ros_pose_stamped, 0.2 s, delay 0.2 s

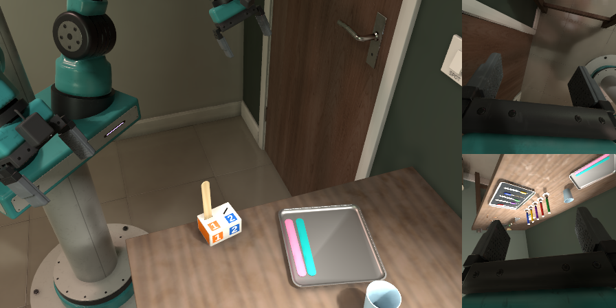R 494 -269 330, 56 12 -82, -12 99 6, 94. L 492 294 293, 52 1 -86, -54 -77 -34, 94. Camera 947 -518 773, -39 63 -67, 85 52 -1
right_pose: {position: {x: 0.4937, y: -0.2686, z: 0.3299}, orientation: {x: -0.050, y: 0.953, z: 0.045, w: 0.296}}
right_gripper: {position: 0.0940}
left_pose: {position: {x: 0.4922, y: 0.2943, z: 0.2934}, orientation: {x: -0.907, y: 0.324, z: -0.250, w: 0.096}}
left_gripper: {position: 0.0940}

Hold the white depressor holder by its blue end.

right_pose: {position: {x: 0.4937, y: -0.2687, z: 0.3299}, orientation: {x: 0.268, y: 0.916, z: 0.140, w: 0.266}}
left_pose: {position: {x: 0.5206, y: 0.2552, z: 0.2589}, orientation: {x: -0.853, y: 0.388, z: -0.336, w: 0.099}}
